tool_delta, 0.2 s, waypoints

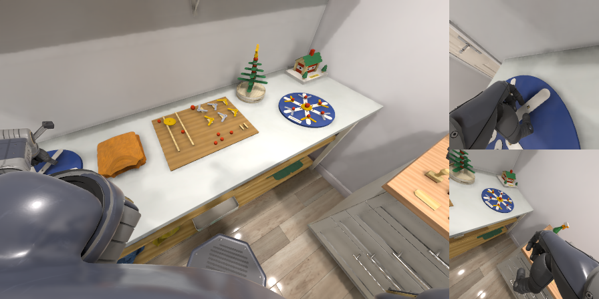R 392 232 127, 0 100 0, 59 0 81, 26, tips 17 19 107, 16 75 107, 6 44 74, -10 40 66, -21 39 60. L -767 565 347, 0 100 0, 98 0 -21, 10, tips 18 -29 107, 18 -63 108, 6 -44 64, -10 -42 57, -22 -41 52. Base. Head 16 53. Camera 585, 0 80 60, 100 0 0

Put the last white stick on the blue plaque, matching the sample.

R500500500t500500500i499500501m500500500r500500499l500500500 L500501507500500500490t500497498i501504498m500500500r500501500l501500501 B500500500 E500500
